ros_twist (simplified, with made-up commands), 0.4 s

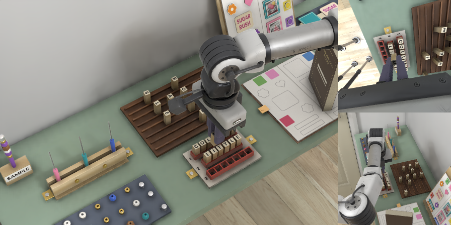R 686 73 839, 0 0 -100, 99 -16 0, 11. Camera 247 573 1769, 46 -40 -79, -67 -74 -2

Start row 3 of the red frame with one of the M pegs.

twist: {linear: {x: -0.060, y: 0.069, z: -0.018}, angular: {x: 0.00, y: 0.00, z: 0.00}}
gripper: {position: 0.007}
